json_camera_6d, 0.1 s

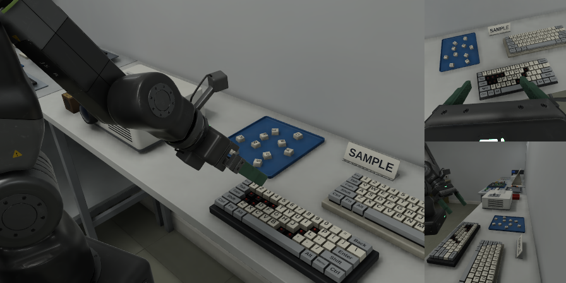R 43 36 760, 61 41 68, 56 39 -73, 110. Camera 573, -10 -85 -52
{"arm": {"position": [0.043, 0.036, 0.760], "rotation": [0.566, -0.824, -0.008, 0.559, 0.391, -0.732], "gripper": 0.110}}

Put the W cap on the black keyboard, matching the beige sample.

{"arm": {"position": [0.054, 0.049, 0.798], "rotation": [0.640, -0.764, 0.077, 0.573, 0.408, -0.711], "gripper": 0.070}}
